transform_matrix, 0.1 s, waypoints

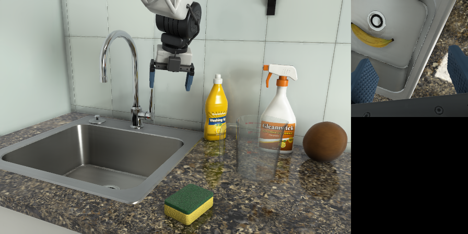R 686 650 215, 3 30 -95, 91 -41 -10, 94. Camera 273 -94 366, 48 83 -28, 87 -50 1
matrix: 0.420 0.907 0.034 0.686 0.863 -0.410 0.296 0.650 0.283 -0.095 -0.954 0.215; gripper: 0.094

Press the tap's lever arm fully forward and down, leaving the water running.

matrix: 0.339 0.940 0.023 0.690 0.890 -0.329 0.317 0.679 0.306 -0.087 -0.948 0.204
